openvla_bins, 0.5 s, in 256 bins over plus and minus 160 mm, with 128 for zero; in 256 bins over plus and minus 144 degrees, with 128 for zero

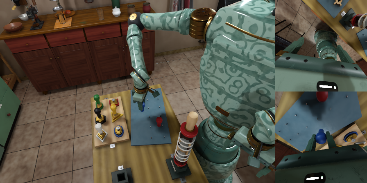R 24 75 911, 6 70 71, -34 68 -64, 33. L 358 233 574, 3 72 69, -63 -52 58, 110. Base. Camera 810, -6 -71 -70

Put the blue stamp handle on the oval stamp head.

80 152 101 125 94 93 54 128 128 128 128 128 128 255 128 128 128
